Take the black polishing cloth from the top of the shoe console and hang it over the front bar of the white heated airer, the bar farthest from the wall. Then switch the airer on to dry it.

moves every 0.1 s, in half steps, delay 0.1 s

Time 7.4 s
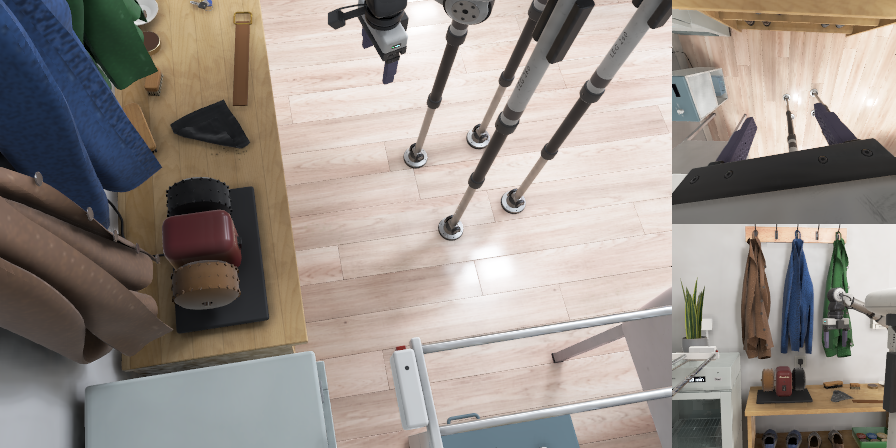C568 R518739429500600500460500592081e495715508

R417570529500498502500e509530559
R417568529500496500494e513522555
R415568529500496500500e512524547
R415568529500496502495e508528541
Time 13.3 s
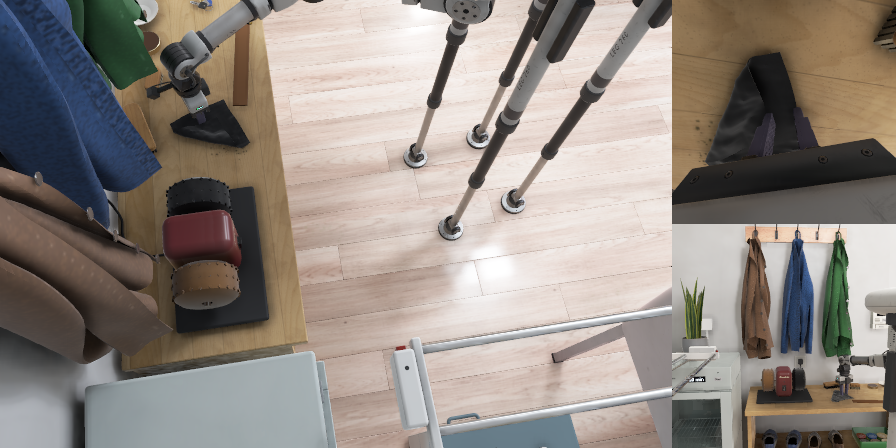C568 R410835461498600502450498586027e487761506

R497506506502502500490e504516502
R500506504500500500500e500506502
Re498492500
R500506504502500500491
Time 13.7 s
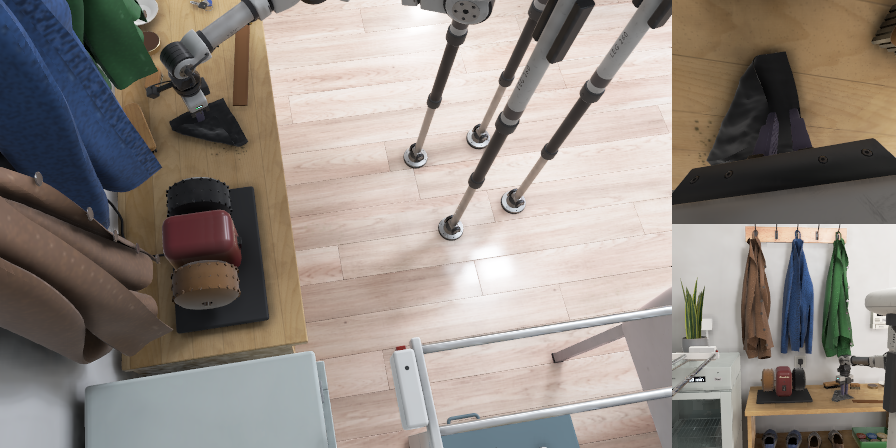C568 R410835461498600502450498587017e487763507

R497506506502502500491e496482496
R497506508502502500491e496478496
R497506508502500500494
R500506504502500500493
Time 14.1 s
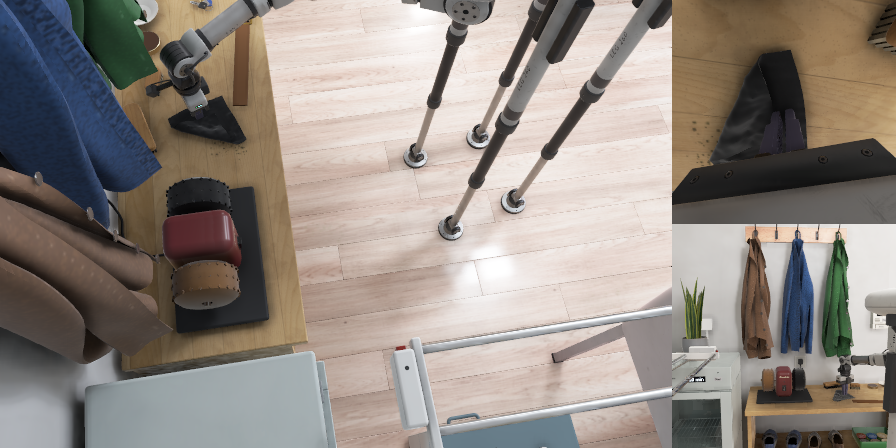C568 R410835462498600502451497587007e487759506

hold
hold
hold
hold
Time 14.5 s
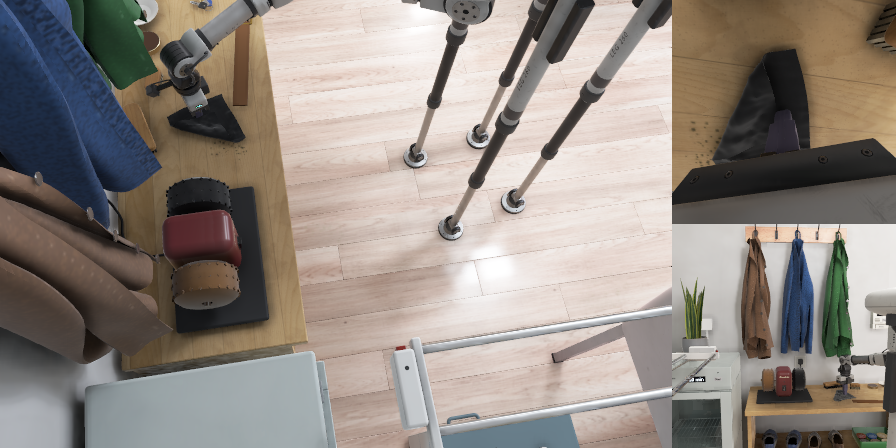C568 R410835462498600502451497587000e487759507

R500498500500502500500
R500492500500504498523
R499490506498508498500
R497490516498508500500
R496494524500506500500
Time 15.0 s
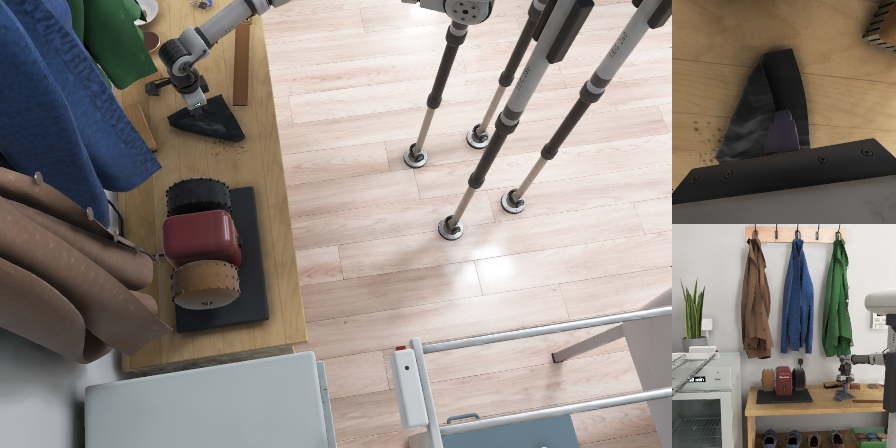C568 R410834463499600502454498589000e487758507

R496498522
R499500514
R499500508
hold
